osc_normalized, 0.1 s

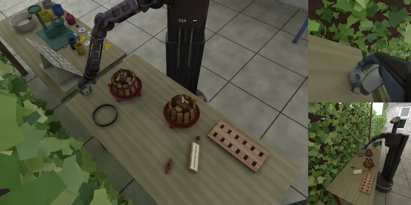R 306 -625 45, 10 3 -99, 30 -95 1, 33, tips 13 14 104, 20 60 105, 6 60 105, -8 34 52, -17 33 47. Base. Camera 1038 -55 1082, -54 -10 -83, -9 99 -7

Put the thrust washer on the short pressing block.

[0.056, 0.100, 0.068, -0.003, -0.001, 0.223, 0.54, 0.000, 0.000, 0.000, 0.000, 0.000, 0.000, 0.000, 0.000, 0.000, -0.003, 0.000, -0.009, -0.001, 0.000, -0.006, 0.000, 0.000, 0.000]
